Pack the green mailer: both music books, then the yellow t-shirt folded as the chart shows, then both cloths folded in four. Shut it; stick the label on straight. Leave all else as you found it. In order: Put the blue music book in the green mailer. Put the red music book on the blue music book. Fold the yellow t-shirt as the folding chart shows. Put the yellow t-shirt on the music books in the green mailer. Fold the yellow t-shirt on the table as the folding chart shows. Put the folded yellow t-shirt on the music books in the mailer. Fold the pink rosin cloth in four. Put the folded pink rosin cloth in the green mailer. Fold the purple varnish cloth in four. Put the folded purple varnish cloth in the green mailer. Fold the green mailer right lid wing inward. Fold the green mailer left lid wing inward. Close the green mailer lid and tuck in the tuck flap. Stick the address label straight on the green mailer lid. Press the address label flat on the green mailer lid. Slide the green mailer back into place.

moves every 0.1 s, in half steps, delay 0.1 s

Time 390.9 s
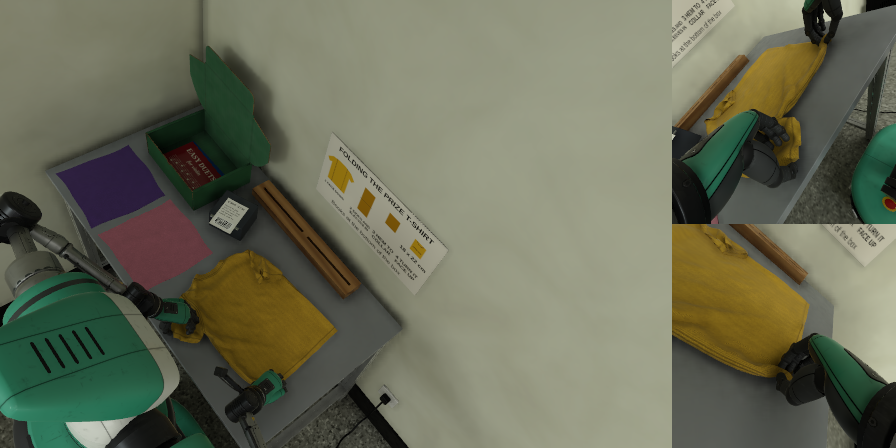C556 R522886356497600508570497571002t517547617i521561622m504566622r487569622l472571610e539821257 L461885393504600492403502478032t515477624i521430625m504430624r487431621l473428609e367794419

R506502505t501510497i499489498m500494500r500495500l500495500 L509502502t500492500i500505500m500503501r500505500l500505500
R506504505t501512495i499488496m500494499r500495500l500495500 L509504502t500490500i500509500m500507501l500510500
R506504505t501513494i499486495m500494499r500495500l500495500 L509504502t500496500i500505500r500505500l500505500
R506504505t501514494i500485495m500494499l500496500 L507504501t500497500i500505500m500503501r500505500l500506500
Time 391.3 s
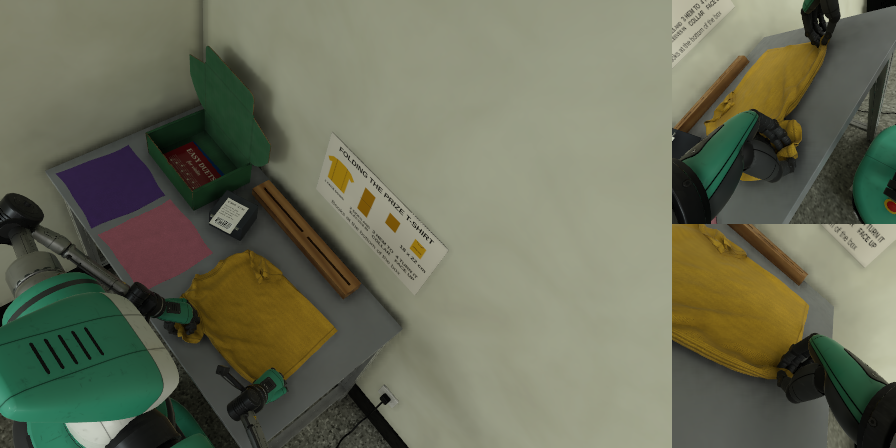C556 R523886357497600508570496571000t517547618i520561624m504562623r487562622l472564610e539821258 L463885394504600492403502478015t515468624i521438625m504438625r487436621l473436610e368796419

Rr500497500 Lt500496500i500505500m500504501r500505500l500506500
Rt502515493m501494499l500498500 Lm500504501r500505500
Rt501516492i499484494m501493498r500498500l500498500 Lt500495500i500505500r500505500l500506500
R500506500500500500500t501517492i499483494r500498500l500498500 Lt500495500i500505500m500504501r500505500l500506500
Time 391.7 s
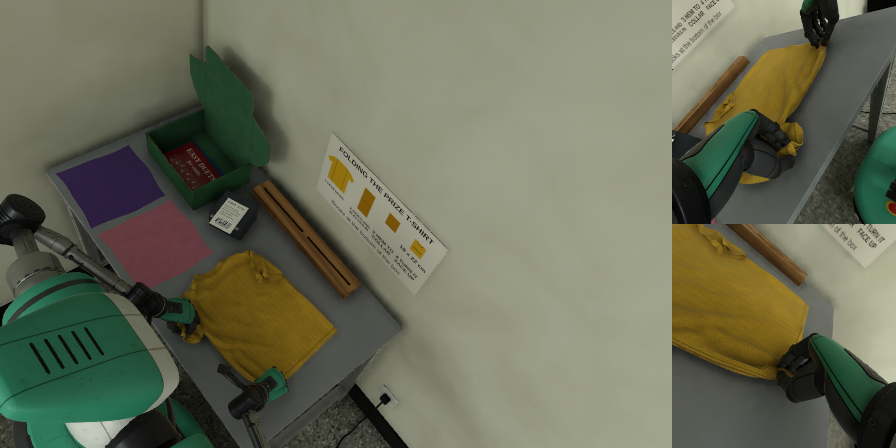C556 R524885358497600508570496571000t517546619i521561625m504560624r487558622l472561610e540821258 L464885394504600493403502478007t515464625i521443626m504444625r487443622l473442610e368796419

R500506500 L497506500t500495500i500506500m500504501r500505500l500506500
Rl500499500 Lt500493499i500507499m500504500r500505500l500506499
Rt502518491i500482493m500493498r500499500l500498500 Lt500491499i500508498m500505500r501505500
R501504498m500492498 Lt500489497i499506498m500502499r501505500
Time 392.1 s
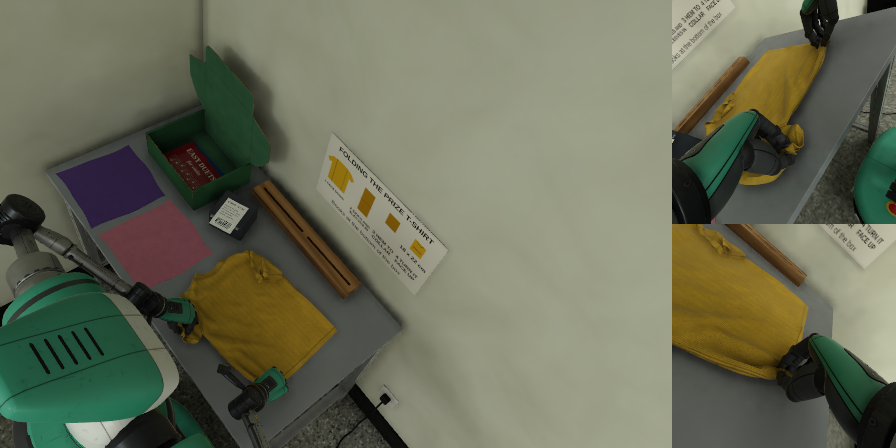C556 R524885358497600509570496571000t517547619i520561625m504560624r487557622l472559610e540821258 L464884394504600493403503478002t515464626i522447626m504448625r487449622l472450609e368796419

Rr500499500 Lt502475491i498513495m500505498
R500506500r500499500 L497506500t504463483i497519492m500508496r500502500
Rt502519491i499481493m500492497r500498500 Lt505461480i498522490m500510495
Rl500499500
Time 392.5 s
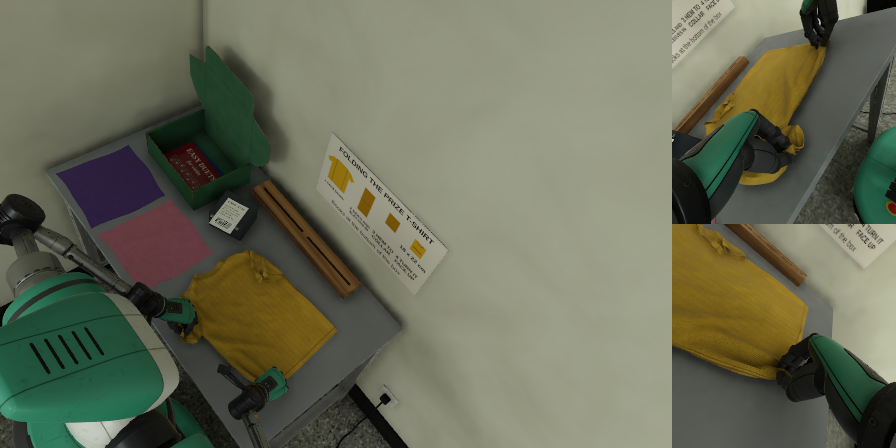C556 R524885358497600508570496571000t517546620i521561625m504559624r487556622l472557610e540821258 L464884394504600492403502478000t515462626i523447626m504448625r488453622l472451609e368796419

hold
Rt502520490i501480492m501491497 Li498522490
Ri501480492l500499500
Rr500499500
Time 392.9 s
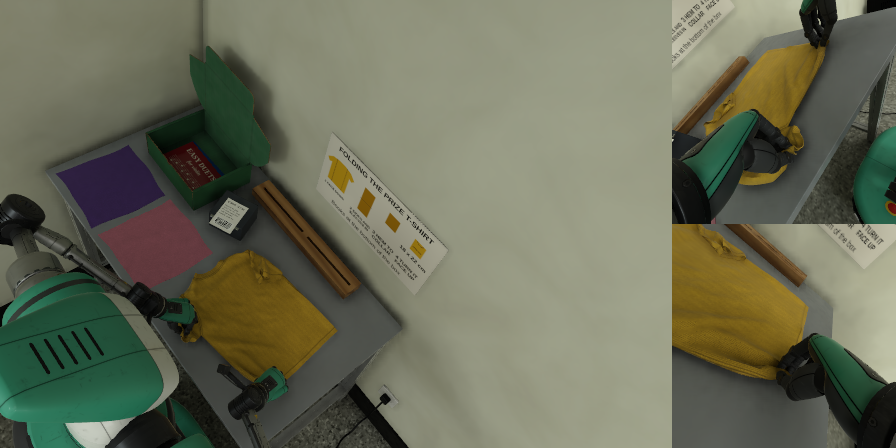C556 R524885358497600509570496571000t518547620i522561626m504559625r487554622l472556610e540821258 L464885393504600492403502478000t515462626i521447626m503449625r488453622l472451609e368796419

hold
R498506499
R498504499 L499502502
L500498503
R500500500497500503500 L500492506499498502500
R500498500t501521489 L500486506499496502500
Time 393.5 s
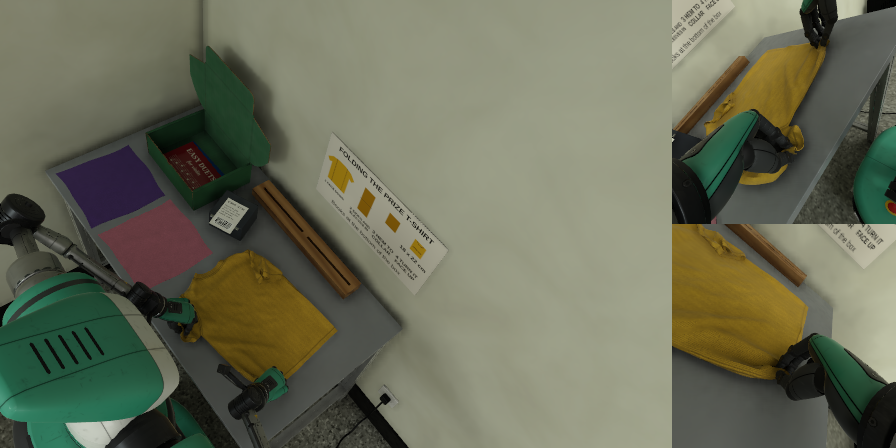C556 R524885358497600508570496571000t518547620i522561626m504559625r487553622l472556610e540821258 L464884394504600492403502477000t515461625i521447626m502449625r488453622l472451609e368796419

R500494500497500503500i498479492l500499500 L500480506
R500492500m500490496 L502478507500496503500
R500490500497500503500r500499500 L503476508500496503500
R502488501496500505500t501522489 L507476511500496503500
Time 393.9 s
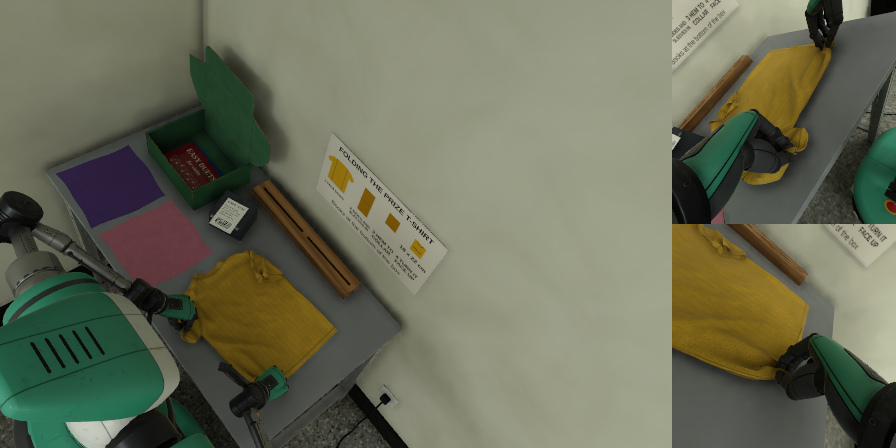C556 R523884358495600506570499571000t519546621i523560626m504559626r487553622l472555610e540820258 L464880396502600492403500474000t515461625i522447627m502449625r488453622l472451609e367793419

R503486503495500506500i496479491m501490495l500499500 L510474513499492504500
R505486507494500508500r500499500 L515472516499490507500
R506486508491500508500t501522488m501489495 L520472520498488509500
R508484509489502507500 L523470525498486512500
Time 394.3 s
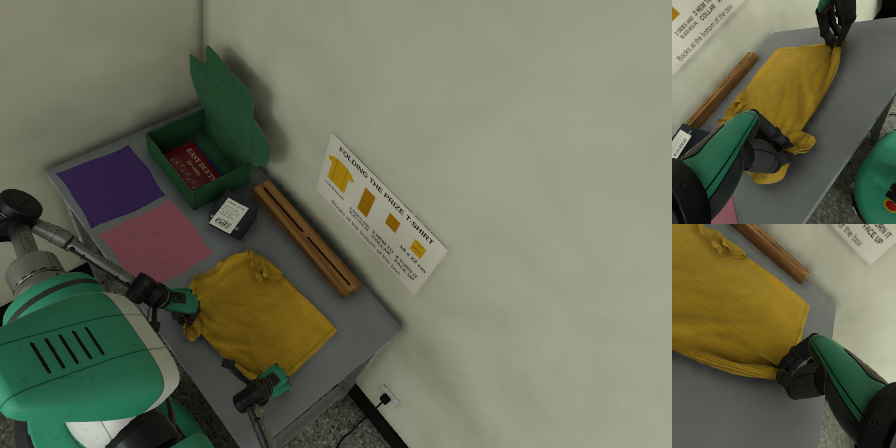C556 R524881359491600502570505571000t516547621i517560626m504558625r487552622l472554610e542819260 L466875398499600492405497469000t515461625i522447627m502449625r488453622l472451609e369793420

R509484511491500508500 L525470526498484512500
R508484509489500509500 L525472524498486512500
R508488506491500508500 L521476518498488509500
R506490505493500505500 L515482513499490507500t505463481
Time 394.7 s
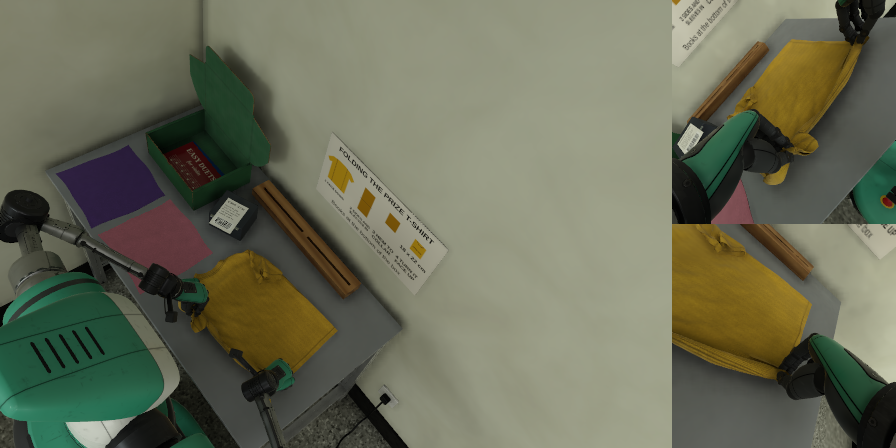C556 R525878360485599495570514570000t516546621i517560626m504558625r487552622l472554610e543818264 L471869403492599489409489460000t515461625i522447627m502449625r488453622l472451609e373796422

R503492505 L509488511
R500496503499500502500
hold
hold
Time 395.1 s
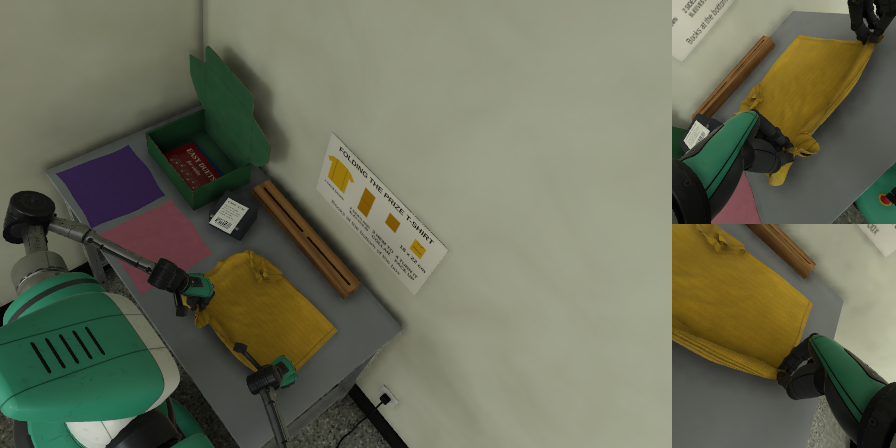C556 R526877361483598493569517570000t516546621i517560626m504558625r487552622l472554610e543817265 L472867405491599489411486457000t515461625i522447627m502449625r488453622l472451609e374797423

hold
hold
hold
R501500498
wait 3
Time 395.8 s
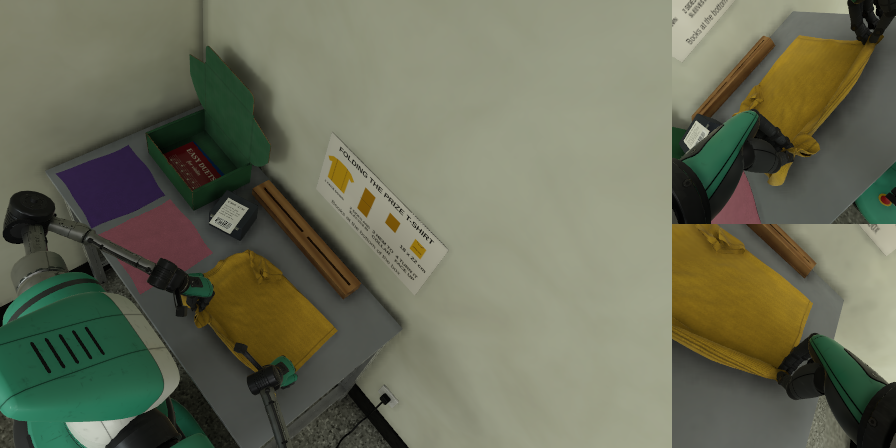C556 R526877361483598493569517570000t516546621i517560626m504558625r487552622l472554610e543817265 L472867405491599489411487457000t515461625i522447627m502449625r488453622l472451609e374797423

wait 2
R503500503496500502500 L508500506497494503500
R505500504493500505500 L514498514496490507500
R506500508491500508500 L523496522497488510500
R509498511487500510500 L528496529497484513500
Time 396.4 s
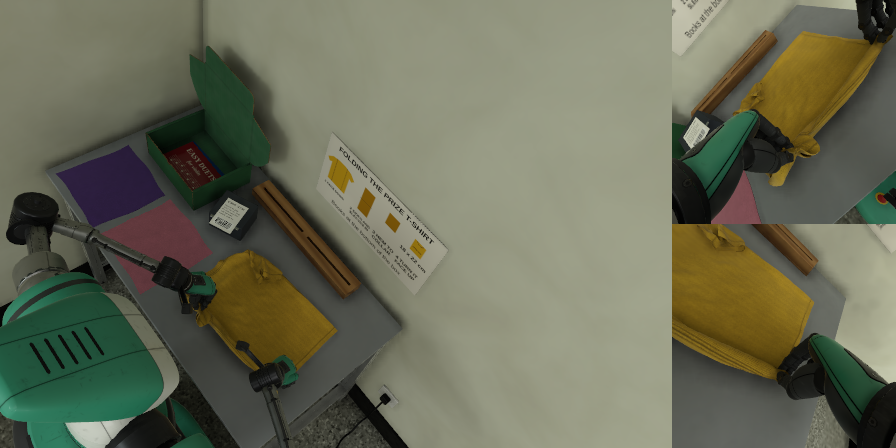C556 R527877361480597488569522569000t516546621i517560626m504558625r487552622l472554610e544817267 L475867407487598486414482452000t515461625i522447627m502449625r488453622l472451609e378800424

R511498512485500511500 L531496532495482515500
R511498512485500511500 L534496534494480516500
R509500511484498513500 L534496534493480515500
R511498512484498513500 L532498533493478515500
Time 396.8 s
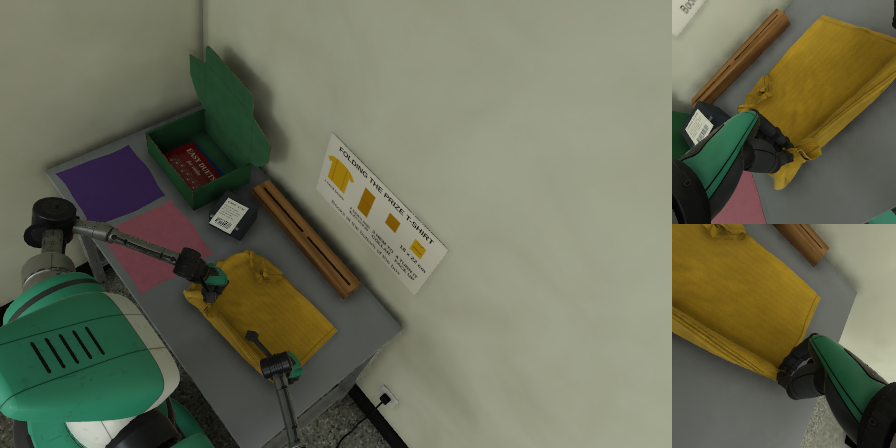C556 R528877363473594478566535567000t516546621i516560626m504558625r487552622l472554610e544817274 L481866414479596479424471442000t514461625i522447626m502449625r488453622l472451609e388806426

R511500512484500513500e504492535 L532504533493478515500
R511502512485500511500 L532510533490478515500
R514508512482498511500 L531518534489478517500
R514510512482498511500 L531524534489476517500e560514501
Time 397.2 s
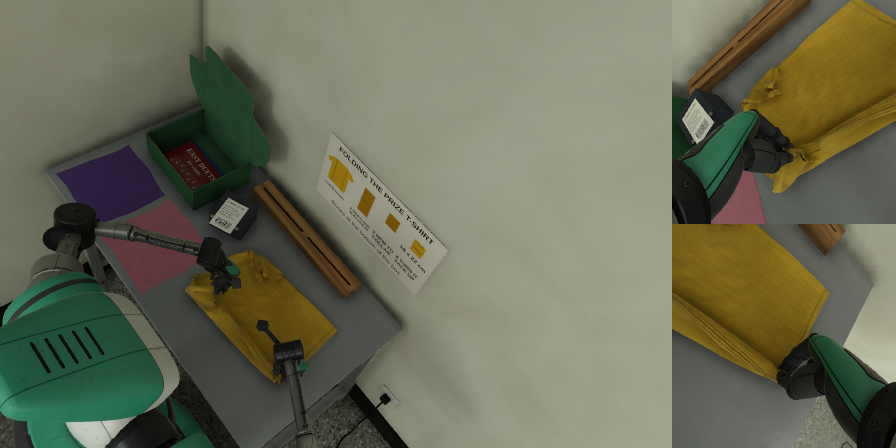C556 R531878365465588466562548562000t516546621i516560626m504558625r487552622l472554610e545816281 L487868421473591468438458434000t514460625i522447626m502449625r488453622l472451609e399810426

R512510513484498513500 L530528533489478517500
R511512512485500511500 L527530531488480514500
R511514509488500511500 L523532525487484512500
R509514508488500511500 L520534523488486511500
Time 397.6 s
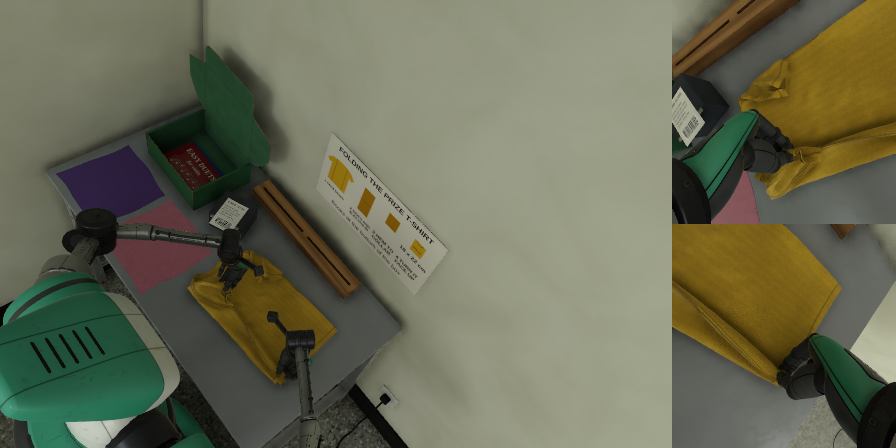C556 R533880367458580457557560557000t516546621i516560626m504558625r487552622l472554610e543817289 L493874427469584455453445431000t514460625i522447626m502449625r488453622l472451609e410813425

R508512506489500509500t503523488 L518530518488490508500
R505508507492500509500 L514524514490492505500
R502504504 L508514506
hold
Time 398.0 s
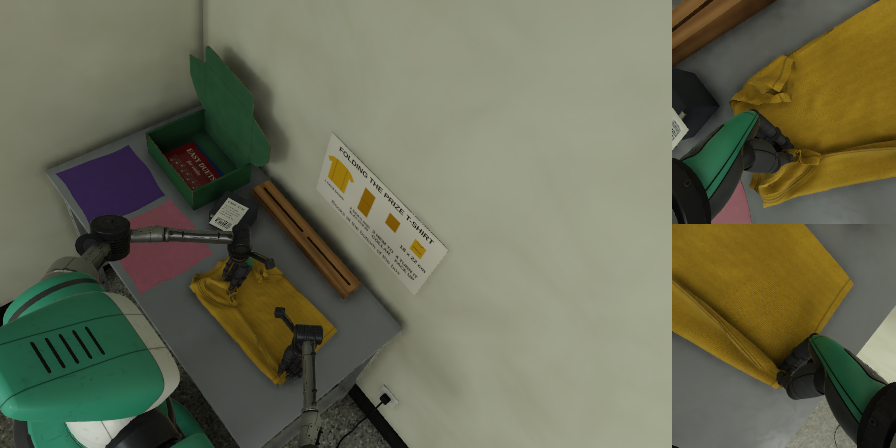C556 R534882369453574452552567553000t516546621i516560626m504558625r487552622l472554610e542817294 L496879429468579447460438432000t514460625i522447626m502449625r488453622l472451609e417815424

hold
hold
R505502504 L503502505
R509502508i503479492 L506506508
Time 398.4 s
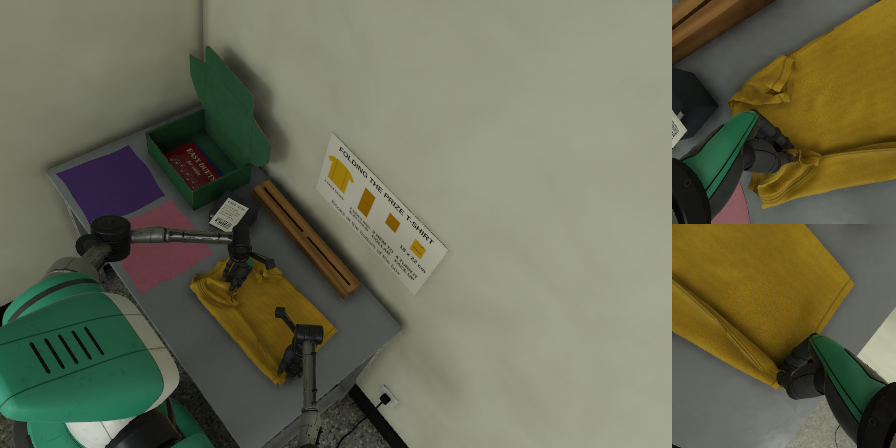C556 R534882369453575453553567553000t516546621i516560626m504558625r487552622l472554610e542817294 L496879429468579448459439432000t514460625i522447626m502449625r488453622l472451609e417815424

R508500509t502516493i503481494m500492497r500501500l500501500 L506504508t504472487i498516493m502506497r500498500l500498501
R505498507t500500499i503490497m500498499r500505500l500505500 L503502505t502486495i499507497m502502499r500496500l499496501
Rt499489503i503499499m500502500r500507499l499508500 Lt501503499i499495499m501493500r500487501l500491500
R500496500503500497500i503499499m500501500r500506500l500505500 L501496498t501499499i499500499m501499500r500495500l500495500
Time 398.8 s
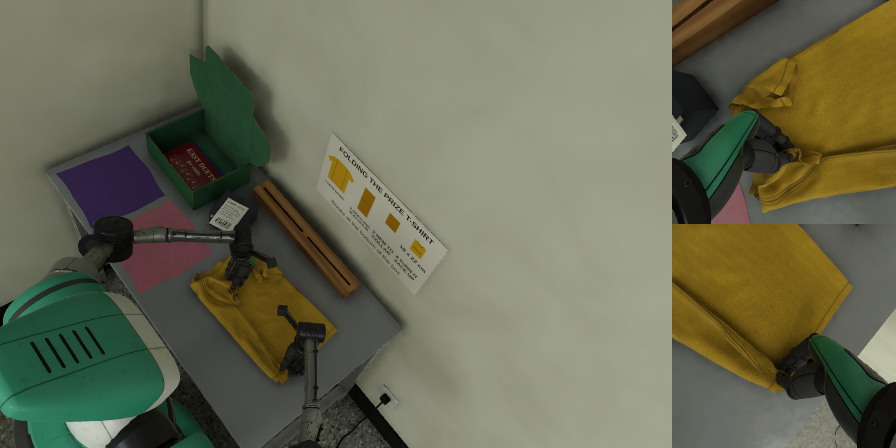C556 R535882370453575453552567553000t516542622i520558625m504558625r487556622l472558610e542817295 L497880431468579448459439432000t514461625i522446626m504446625r488448622l472447610e418816424

R497494497504500495500t499484502i502507500m500507500r500509500l500508500 L500494497503500500500t501505499i499494499m500494500r500492500l500493500
R498492496505500494500t499494501i501503500m500503500r500503500l501503500 L498492499504500498500t501503500i499497499m500497500r500498499l500496500
R500490497505500494500t500493500i500507500m500507500r500507500l500507500 L498490499505500497500t501509500i499490499m500491500r500492500l501493500
R500488500506500492500t500499500i500502500m500502500r500502500l500502500 L500486500505502497500t500503500i500497500m500497500r500497500l500496500
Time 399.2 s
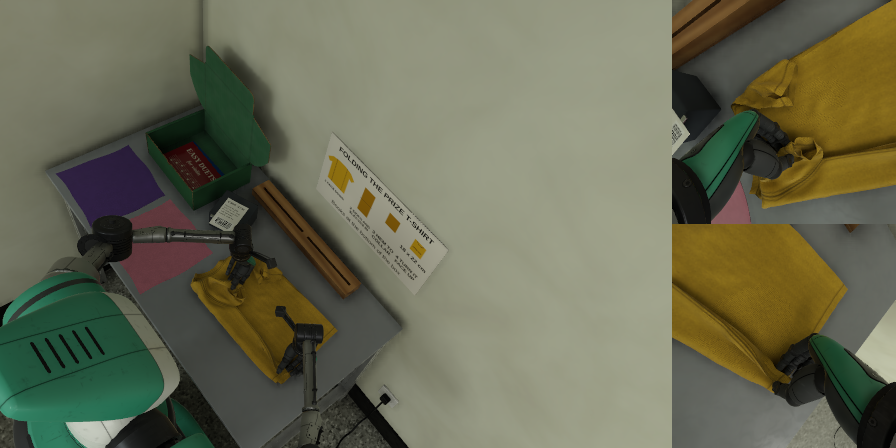C556 R535881370456578455555563555017t515530625i521562625m504563625r487563621l473565610e543817293 L497878431469581450459441431011t515466624i520440625m504440625r488441622l473439609e417815424

R506484508512500489500t500494500i500507500m500507500r500507500l500507500 L508480506509508492500t500507500i500494500m500494500r500493500l500492500
R515480516517500483500t500498500i500502500m500501500r500502500l500502499 L515472516515512489500t500503500i501498501m500498500r500497500l500496500
R525478524520500480500t500494500i500506500m500506500r500506500l500506499 L522466521519516487500t500508500i500493500m500492500r500492500l500491500
R528478526521500478500t500498500i500501500m500501500r500502500l500502500 L522464524520520486500t500502500i500498500m500498500r500498500l500497500
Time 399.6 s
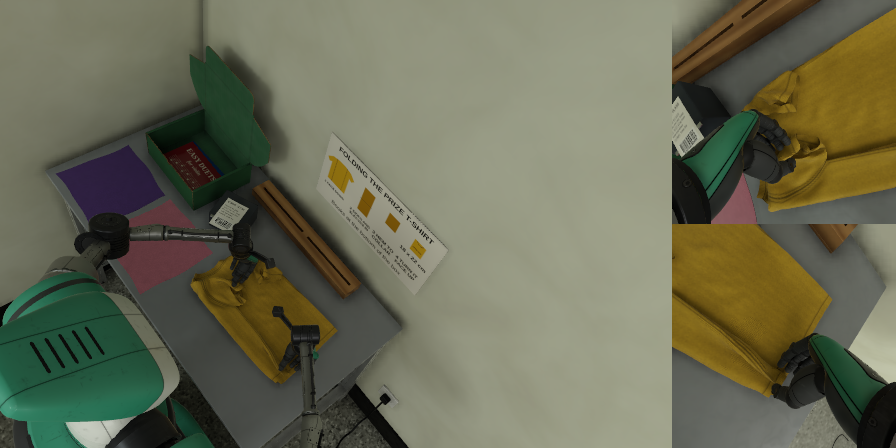C556 R538877373465587464561550561027t515526625i521568625m504567625r487568622l472570609e544816290 L500873434472587460450451429023t515472624i521434625m504434625r488434622l473432609e416813425

R529478525520498480500t500496500i500504500m500504500r500504500l500505500 L518468526519520484500t500506500i500494500m500494500r500494500l500494500
R529478522517498483500t500498500i500501500l500502500 L512474523517520483500t500502500i500498500m500498500r500498500l500498500
R532480522517500486500t500497500i500503500m500503500r500503500l500503500e509488492 L506476524514520483500t500505500i500496500m500496500r500495500l500496500
R535480524517498486500l500501500 L502476525513520482500t500502500r500498500l500498500
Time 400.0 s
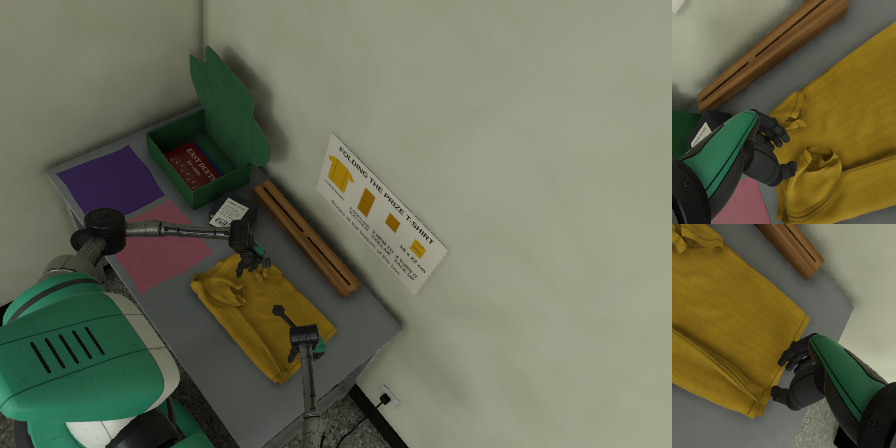C556 R545873379477594476566533567034t515522624i521571625m504571625r487572622l472574609e545814288 L503868439477594476435467432032t515477624i521430625m504429625r488429622l473427610e412811427

R536480526517498486500l500501500 L499476528511520481500t500503500i500497500m500497500r500497500l500498500
R537480524517498486500t500498500i500502500m500502500r500501500l500501500 L498476530511522481500t500502500l500498500
R539480522519498487500 L497478531510522482500
R537480521519496487500r500502500l500502500 L495478530510520482500t500502500i500499500m500499500r500499500l500498500
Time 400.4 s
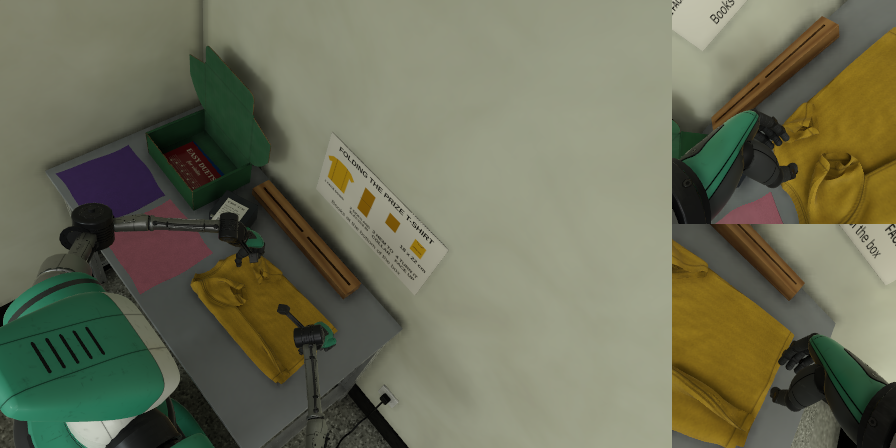C556 R553869385486598488567518572038t514520624i522573625m504574625r487574622l472575609e546813287 L503863446487598486421481441038t515479624i521427625m504427625r488426622l473424610e405809428

R534484521516496487500 L494480529510518482500i500499500
R531486519513496490500t501499500i499501500m500501500 L494484526507518482500i500499500m500499500r500499500
R528486516512498492500 L495486525505516485500i500499500
R527488515511498493500t500498500i500501500m500501500r500501500l500501500 L495488522505514488500t500501500i500499500m500499500r500499500l500499500
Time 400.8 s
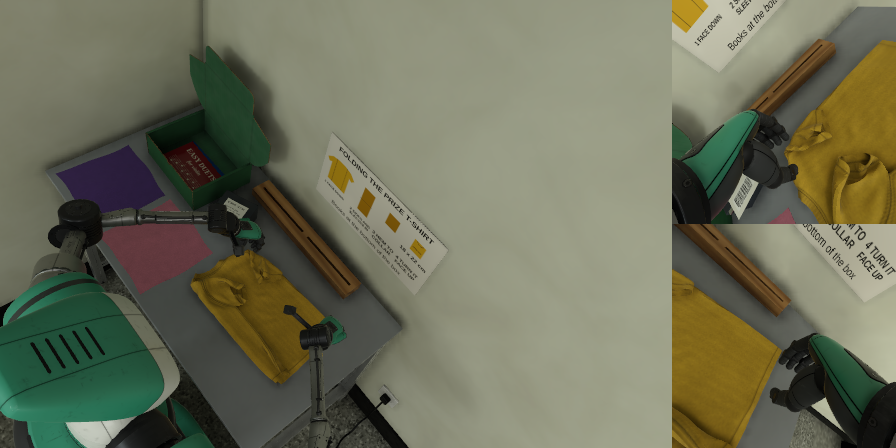C556 R560866389494600498566506575040t515520624i521574625m504575625r487575622l472577609e547812286 L502859452498600493413494451040t515481624i521426625m504426625r487425622l473423610e398807428

R519492511510498495500 L497490516505510491500i500499500m500499500
R515494507507500495500t500499500 L499492510504506493500
L499496504
R502498501501500498500 L499498502
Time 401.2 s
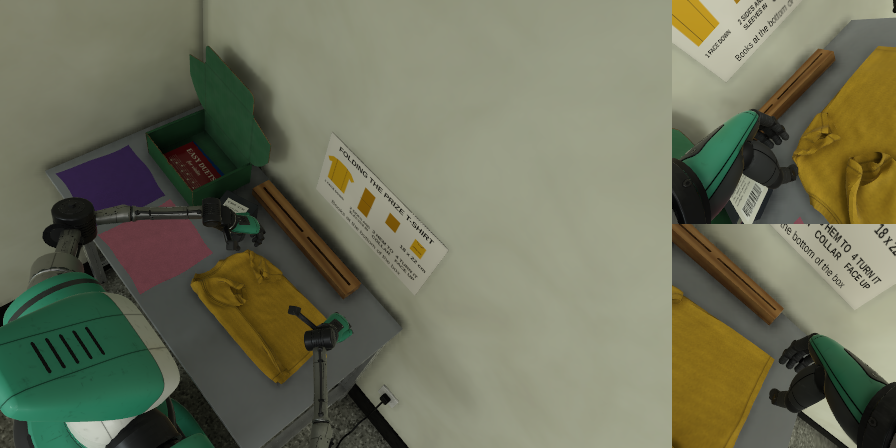C556 R563865391497600503566500575042t515518624i521575625m504575626r487576622l472578609e547812285 L502858454502600496410500456042t514481624i521425625m504425625r487425622l473422610e396806428

hold
hold
R503506508500500503500 L506508492t501499500r500501500l500501500
R507510516500502503500 L514516483500498500500t501498500i500502500m500502500r500502500e511504499
R512516526500504503500 L522524474498496499500t501496500m500501500l500502500e517508499
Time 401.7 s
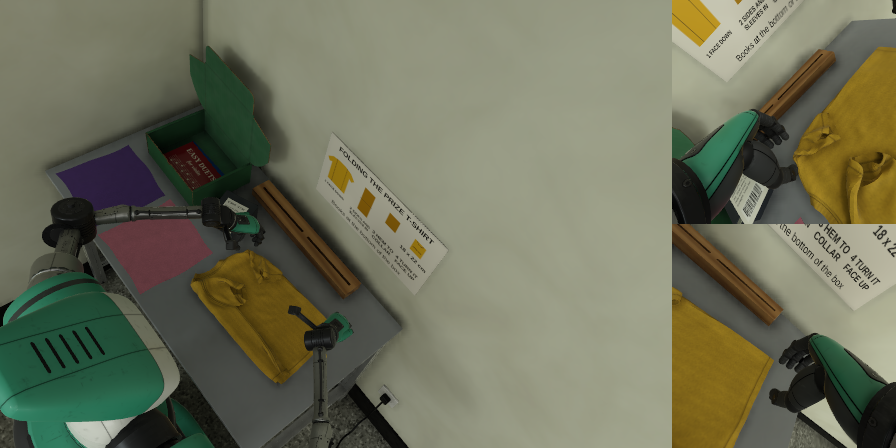C556 R564866392496600503566501575042t515518624i521575625m504575626r487576622l472578609e546813287 L503859453502600496410500455041t515481624i521425625m504425625r487425622l473423610e397807428

R515518531499506504500 L529526469498496499500t500498500m500502500r500502500l500501500
R517524533500506506500 L530534465498496499500t500497500i500501500l500502500
R517522533502504504500 L529536469498496499500t500493499i500504500m500503500r500502500l500502500
R514524527502504501500 L522536474500496500500t500499500i500501500m500501500r500501500
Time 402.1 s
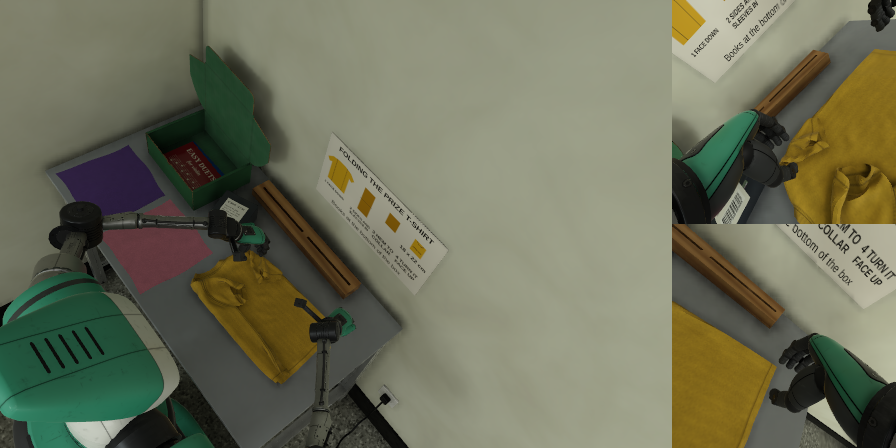C556 R567870399492600503569503573042t515518624i521575625m504575626r487576622l472578609e544814295 L509865447503600495412500453036t515478624i521427625m504427625r488427622l473425610e402810427

R510526522500504500500 L518536479t500495499i500503499m500502499
R505528515 L513538482t500503501i500499500m500501500
R502530513 L512538486
R502530510 L506534492i500499501
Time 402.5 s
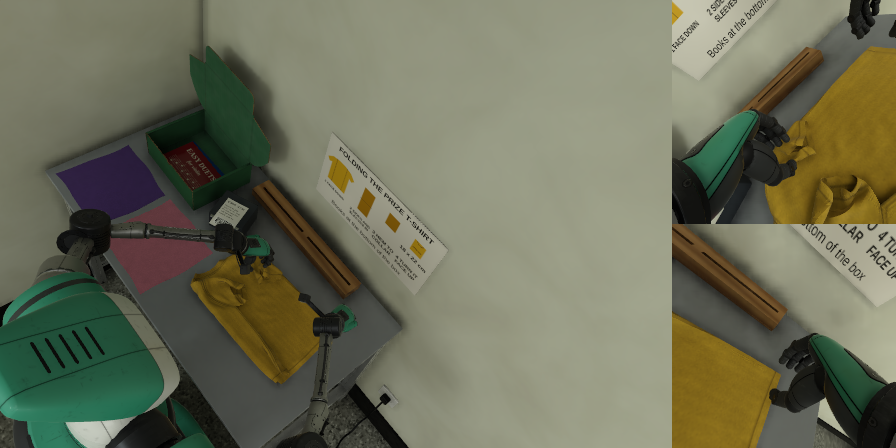C556 R568876403492600503570504571042t515518624i521575625m504575626r487576622l472578609e541815301 L512873443503600495413500451031t515475624i521429625m504429625r488428622l473426610e405815425

R502530504 L504532495
R502528501 L500530497
R501524498e497502503 L498526499
R501520498 L500520500
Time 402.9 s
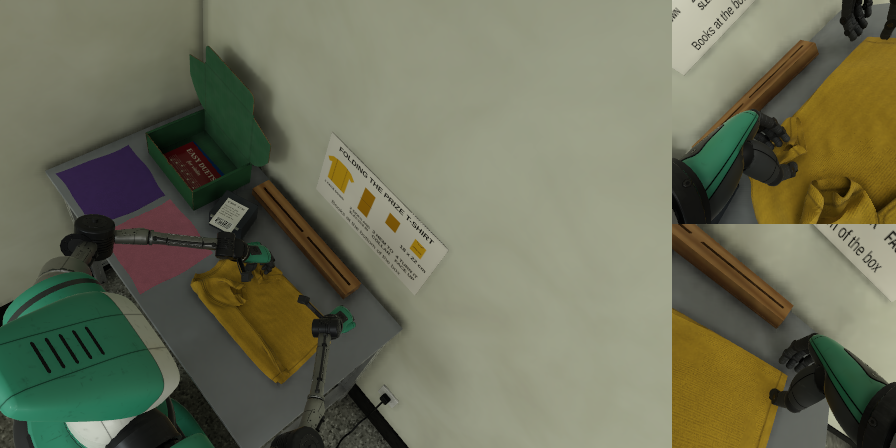C556 R569882404492600503570504571042t515518624i521575625m504575626r487576622l472578609e539817303 L513880442503600495413500451033t515477625i521429626m504429625r488428622l473426610e407817423

R500514500 L500516500
hold
hold
Lm500499500
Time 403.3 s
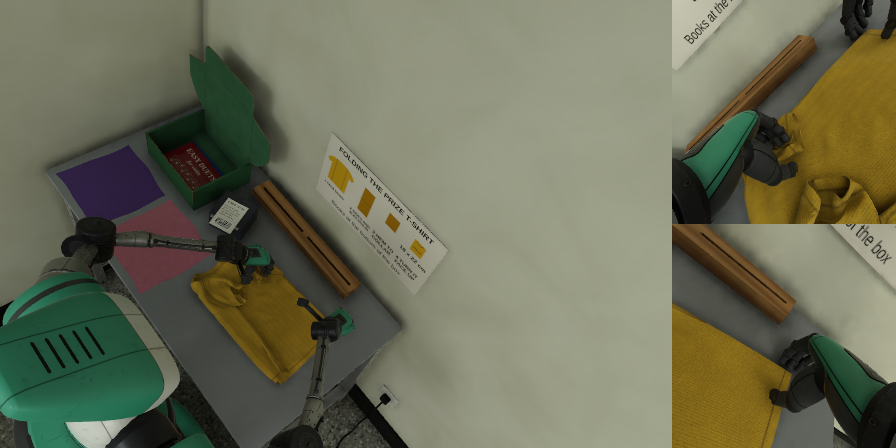C556 R569885404492600503570503571042t515518624i521575625m504575626r487576622l472578609e539817303 L513882442503600495413500451033t515477625i521429626m504429625r488428622l473426610e407818423

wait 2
R500500500
Lt500497499i500502499r500505500l500504500
Lt500493499i500504499m500501500r500507500l500507500
Lt500498500i500503500m500502500r500502500l500501500
Lt500498500i500501500m500501500r500502500l500503500
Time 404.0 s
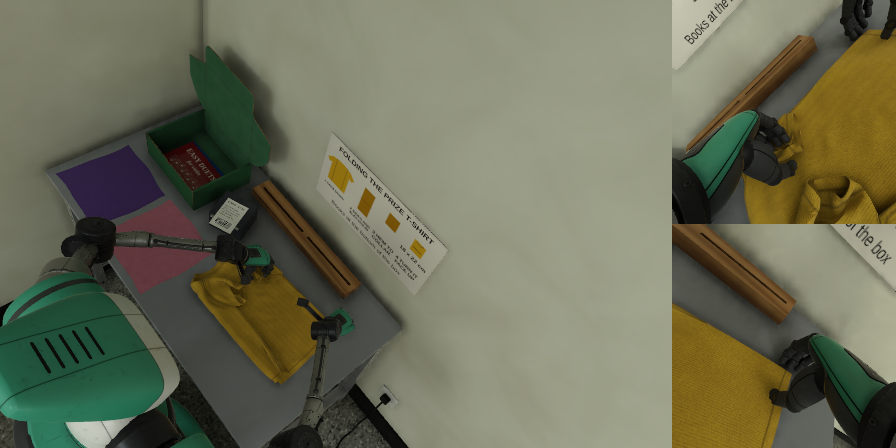C556 R569885404492600503570503571042t515518624i521575625m504575626r487576622l472578609e539817303 L513882442503600495413500451027t515473624i521432625m504430625r488433622l473430610e407818423

Lt500492498i500504499m500503499r500502500l500503500
Lt500499500i500501500m500500501r500501500l500502500
Lt500494499i500503500m500502500r500502500l500503500
Lt500503501i500499501r500501500l500501500
Lt500500501r500502500l500502500
Lt501492498i500505499m500503499r500503500l500502500
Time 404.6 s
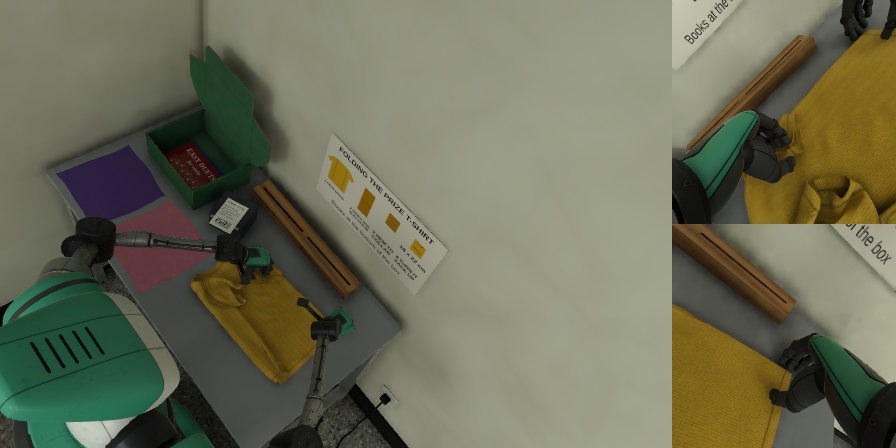C556 R569885404492600503570503571042t515518624i521575625m504575626r487576622l472578609e539817303 L513882443503600495413500451022t515470624i521434625m504432625r488436622l473434610e407818423

Lt500501500i500502500m500502500r500499500l500499500
Lt500498499i500502499m500501500r500502500l500502500
Lt500490497i500505498m500502499
Lt502477491i500512496m500505498r500503500
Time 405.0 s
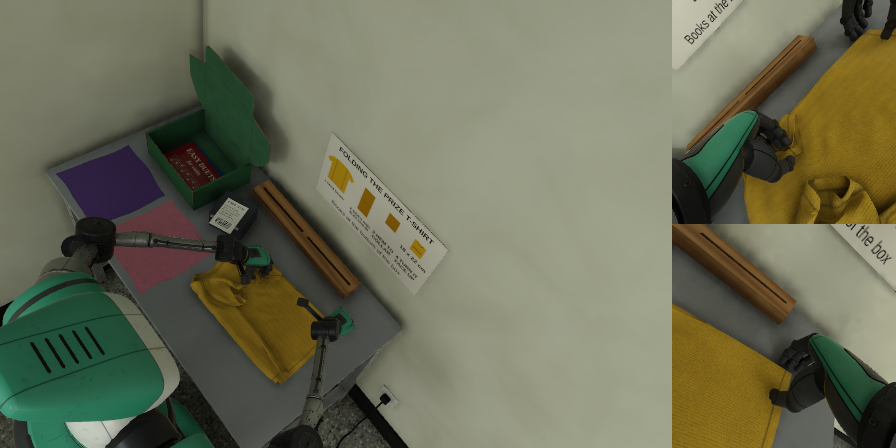C556 R569885404492600503570503571042t515518624i521575625m504575626r487576622l472578609e539817303 L513882442503600495413500451014t516465623i521437624m504434625r488437622l473436610e407818423

Lt503475489i499513496m500507498
Lt499511504i500497502m500502501
Lt499514506i500494502m500496502r500501500l500502500
Lt500503502i500501500m500499501r500502500l500503500
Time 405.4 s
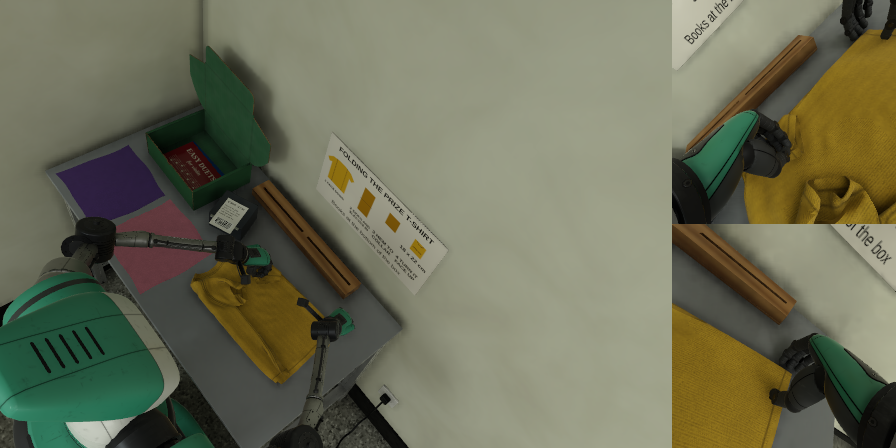C556 R569885404492600503570503571042t515518624i521575625m504575626r487576622l472578609e539817303 L513882442503600495413500451007t515461622i521440624m504438624r488439622l473437610e407818423

Lt502482493i500510497m500504499r500503500l500503500
Lt503474488i499514495m500508497
Lt503479490i499512496l500501500
Lt503483491i499513495m500505498r500502500l500502500
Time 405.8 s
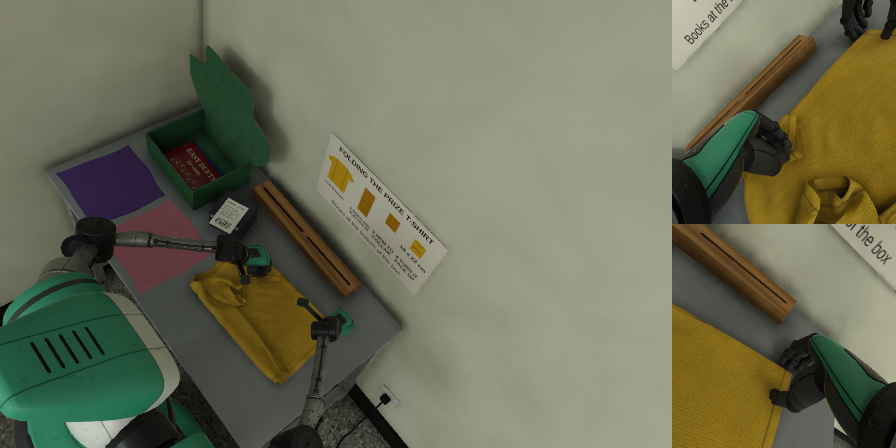C556 R569885404492600503570503571042t515518624i521575625m504575626r487576622l472578609e539817303 L513882442503600495413500451000t515450619i520443624m504443622r488442622l473440610e407818423

hold
Lt500511506i501501501m500500503r500505500l500505500
Lt500509506r500506500l500506500
Li500502501m500501502r500506500l500506500
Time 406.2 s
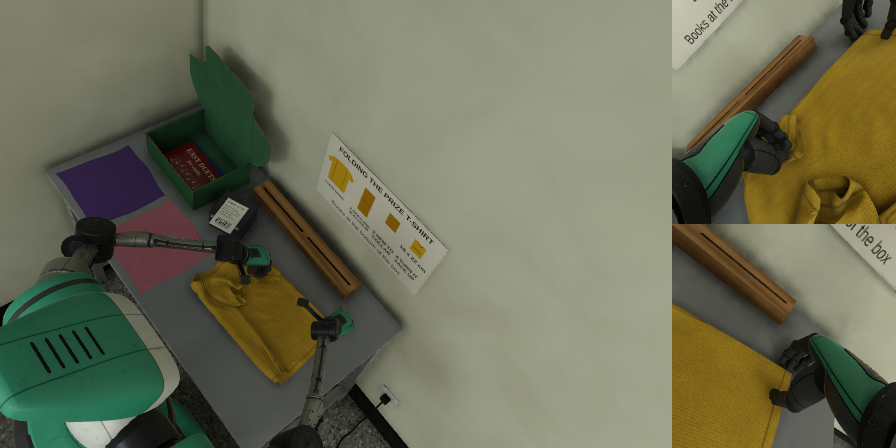C556 R569885404492600503570503571042t515518624i521575625m504575626r487576622l472578609e539817303 L513882442503600495413500451000t515457624i521443625m504443625r487447622l473445610e407818423

Lt500499501i500504500m500504500r500506499l500506499
Lt500496500i500504500m500505500r500505499l500505499
Li500505500m500505500
Lt501496500i500506500m500505500
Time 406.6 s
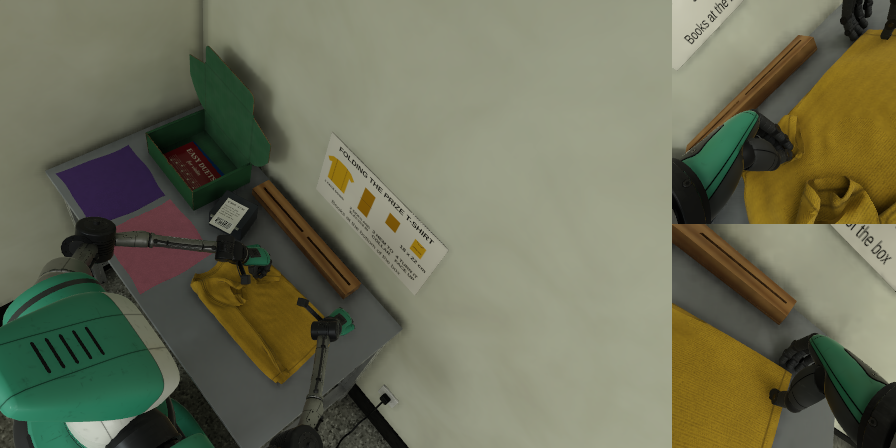C556 R569885404492600503570503571042t515518624i521575625m504575626r487576622l472578609e539817303 L513882443503600495413500451000t514456625i521445626m504448626r487453621l473451609e407818423

Li500507499m500506500
Lt501493498m500504499
Lt502479492i499513495m501507497
Lt504466485i497519492m501509495
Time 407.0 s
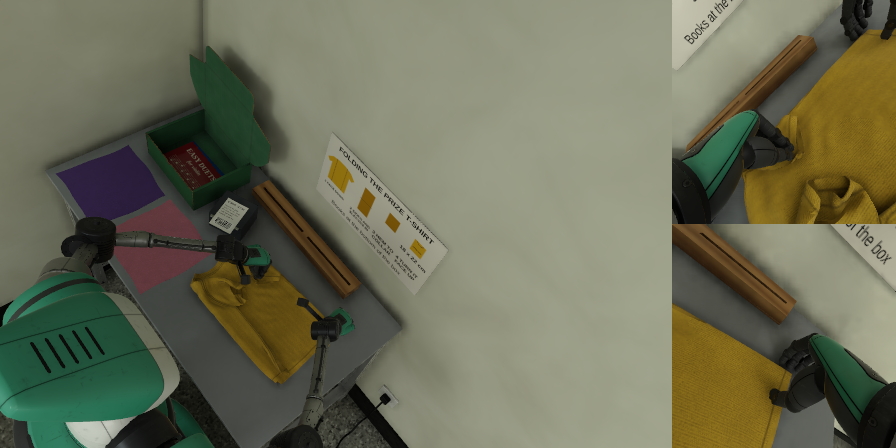C556 R569885404492600503570503571042t515518624i521575625m504575626r487576622l472578609e539817303 L513882443503600495413500451000t514456625i522449626m504451626r487453621l473451609e407818423

Lt505462481i497521490m501511494
hold
hold
hold
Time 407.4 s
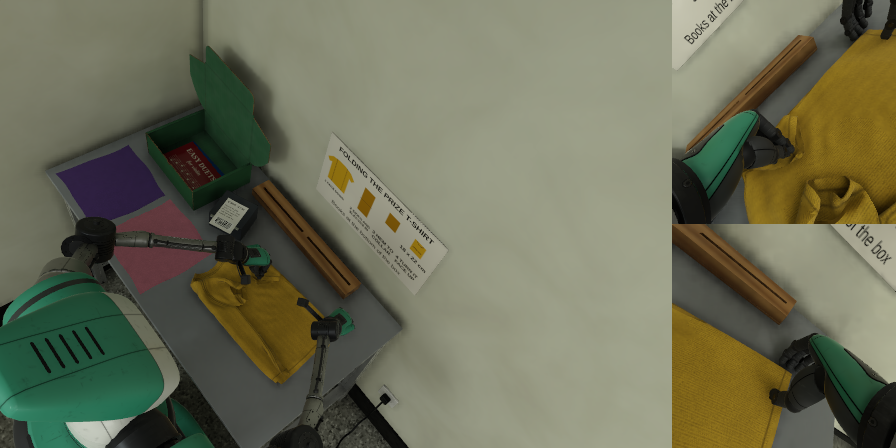C556 R569885404492600503570503571042t515518624i521575625m504575626r487576622l472578609e539817303 L513882442503600495413500451000t513451624i522451625m505450626r487453621l473451609e407818423

L500498500
L502488501t505473486i497516492m500509494r500498501l499498501
L502476504t504486494i498510496m500506497l500498501
L503468505498500499500t502506500i499497500m500495500r500492500l500492500
L502468507t502507501i499498500m500500499r500497500l500497500
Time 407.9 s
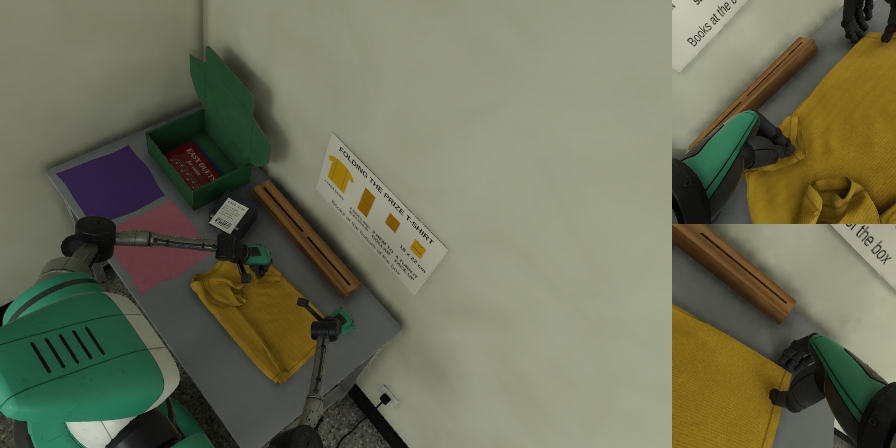C556 R569885404492600503570503571042t515518624i521575625m504575626r487576622l472578609e539817303 L513879443503600495413500451000t513451624i522450626m504450626r487451622l472449610e407817424

L502474513t502511501i499495500m500494500r500493500l500494500
L503482515499500502500t502507501i499498499m500499499r500499500l500499500
L503488521497498503500t502511501i500493500m500493500r500493500l500494500
L504490527t501503500i500498500m500499499r500498500l500498500
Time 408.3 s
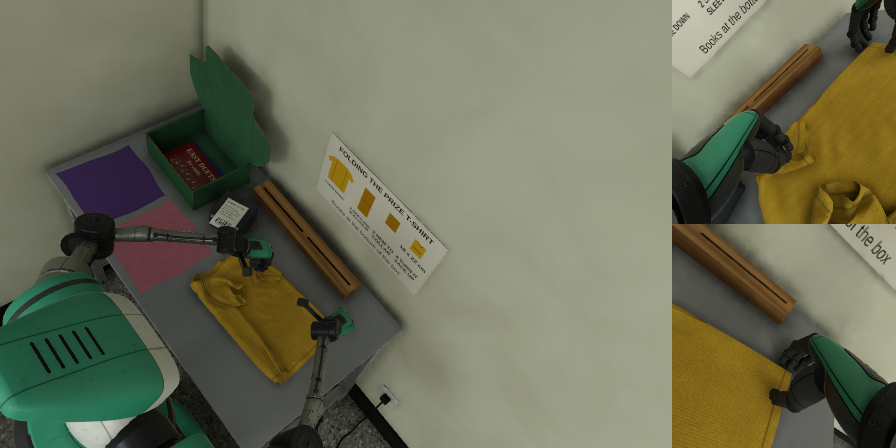C556 R569885404492600503570503571042t515518624i521575625m504575626r487576622l472578609e539817303 L514875445503600493413499451000t514460624i521446625m504446625r487446622l473444609e408815425

L504492529499496502500t500507500i500493500m500493500r500493500l500494500
L504492529500496503500t500503500i500498500m500497500r500498500l500497500
L502494528t500508500i500492500m500492500r500493500l500493500
L500494524499498502500t500503500i500498500m500498500r500498500l500497500
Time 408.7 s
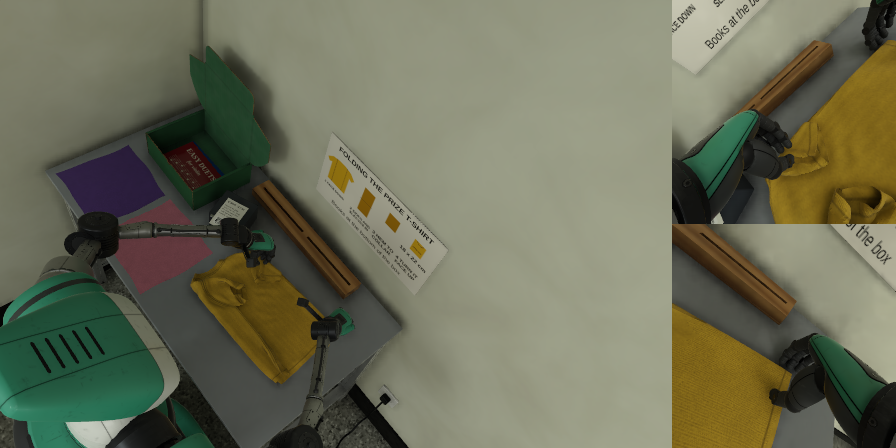C556 R569885404492600503570503571042t515518624i521575625m504575626r487576622l472578609e539817303 L515873451501600493414497449011t515466624i521441625m504440625r487440622l473438609e410814425

L500498518499498502500t500507500i500493500m500493500r500493500l500493500
L501502511t500511500i500490500m500490500r500490500l500490500
L500514506t500513500i500487500m500487500r500490500l500489500
L500524503r500490500l500490500
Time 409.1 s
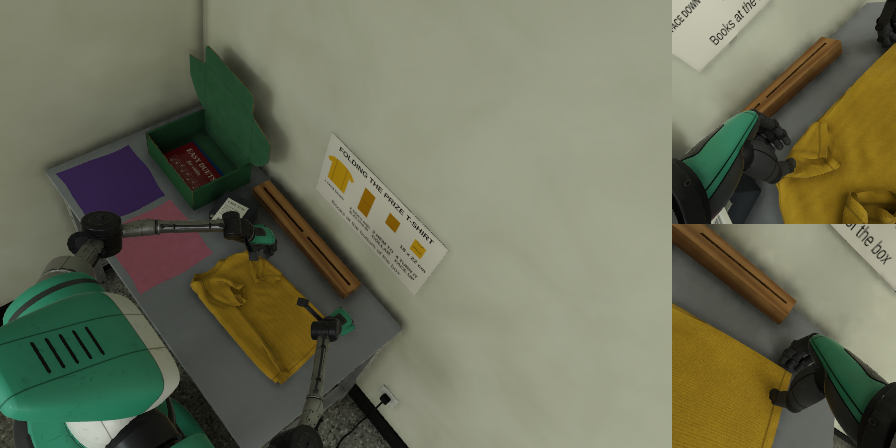C556 R569885404492600503570503571042t515518624i521575625m504575626r487576622l472578609e539817303 L515873455501600492414496449030t515476624i521431625m504430625r487430622l473428610e412814425

L499530502
L500532503r500497500
L499528502
L500520500
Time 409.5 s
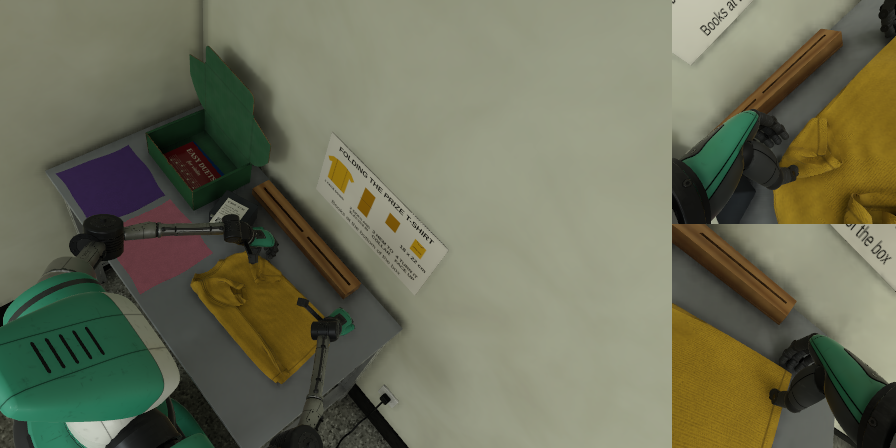C556 R569885404492600503570503571042t515518624i521575625m504575626r487576622l472578609e539817303 L515880456501600492414496449044t515482624i521424625m504424625r487423622l473421610e413816424

L500510500
L500504500
hold
hold
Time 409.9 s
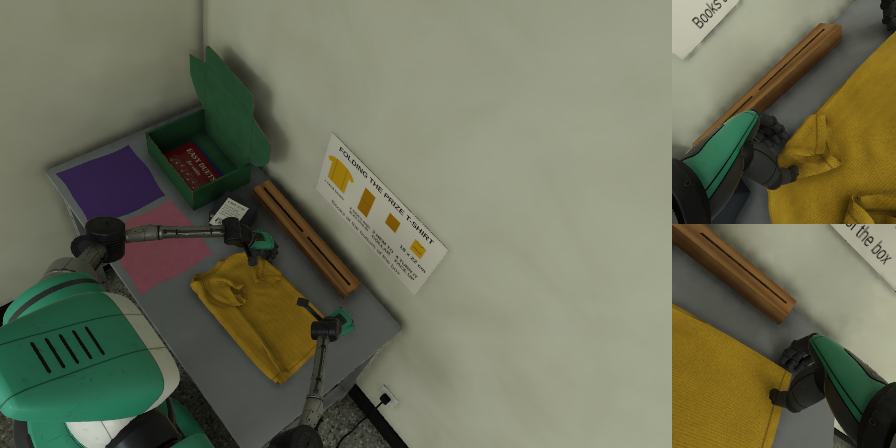C556 R569885404492600503570503571042t515518624i521575625m504575626r487576622l472578609e539817303 L515882456501600492414497449044t515482624i521424625m504424625r487423622l473421610e413817423

R500500500
R500504500 L500502500
R500506500 L500504500
R498506499 L498506499
R498506499 L498506499
